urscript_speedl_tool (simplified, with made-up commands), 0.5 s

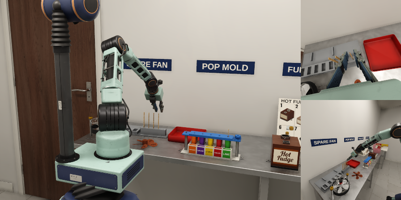R 53 434 1820, 20 74 64, 95 0 -30, 23. Base. Camera 615, 0 20 98, 100 0 0

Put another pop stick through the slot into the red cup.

speedl(in_tool([-0.007, -0.012, 0.054, 0.01, -0.06, -0.01]), a=5)
rq_move(212)
set_base([0.000, 0.000, 0.000])
